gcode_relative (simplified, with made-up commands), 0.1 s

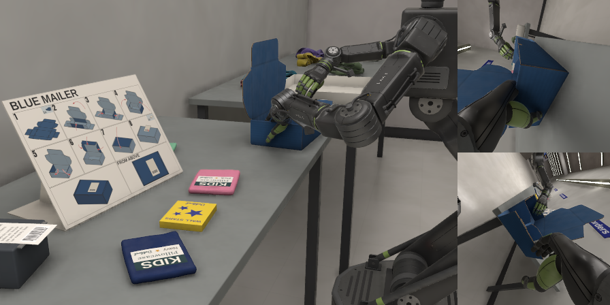R 439 -309 80, 44 22 -87, -1 97 24, 55, tips 15 11 124, 21 82 126, 3 79 125, -13 84 121, -28 85 109. L 470 118 31, 59 -22 -78, 18 97 -14, 5, tips 18 -37 125, 22 -56 122, 4 -57 122, -13 -65 121, -27 -67 109. Base. Camera 55 1624 466, 33 -90 -30, -94 -34 -1

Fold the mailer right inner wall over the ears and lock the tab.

T1 G91 G1 X0.7 Y10.8 Z11.6 A0.0 B0.0 C0.0 S61.3
T1 M100 (middle) -0.1 1.4 -0.1
T2 G91 G1 X0.0 Y0.0 Z0.0 A0.0 B0.0 C0.0 S0.0
